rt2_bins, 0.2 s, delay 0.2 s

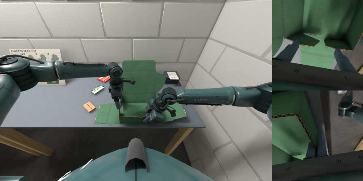R 384 -54 41, -1 42 -91, -100 -1 0, 3. L 480 99 93, -1 0 -100, -100 1 1, 91. Base. Head 0 42. Camera 110 0 510, 74 0 -67, 0 -100 0

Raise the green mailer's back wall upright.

0 128 128 130 128 128 128 255 126 128 127 127 126 128 46 128 128 128 128 128
